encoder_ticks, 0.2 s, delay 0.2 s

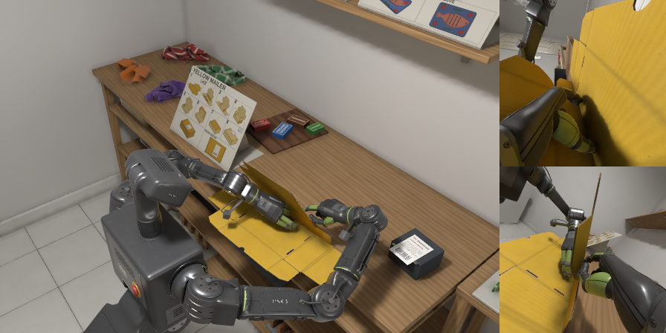R joints 74 34 -51 64 124 -89 -68, 533 -134 919, -6 42 -91, -13 90 42, 0, tips 33 78 94, 25 111 121, 5 40 64, -10 37 59, -22 38 55. L joints 75 36 -76 116 50 -52 -15, 502 2 854, 66 -2 -75, -3 100 -6, 84, tips 9 2 125, 19 -98 125, 6 -98 125, -10 -41 65, -20 -40 58. Torso joints 266. Base. Camera -325 -884 2022, 48 63 -61, 79 -61 0
2893,2440,1465,2771,3456,1035,1277,0,33,78,94,25,111,121,5,40,64,-10,37,59,-22,38,55,2902,2458,1180,3369,2619,1456,1878,84,9,2,125,19,-98,125,6,-98,125,-10,-41,65,-20,-40,58,266,0,0,2048

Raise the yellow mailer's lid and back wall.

2910,2395,1492,2571,3444,1028,1194,0,33,78,94,32,109,121,5,40,64,-10,38,59,-22,37,55,2904,2450,1173,3353,2634,1448,1873,86,15,3,125,24,-97,126,6,-98,125,-10,-41,65,-21,-40,58,265,0,0,2048
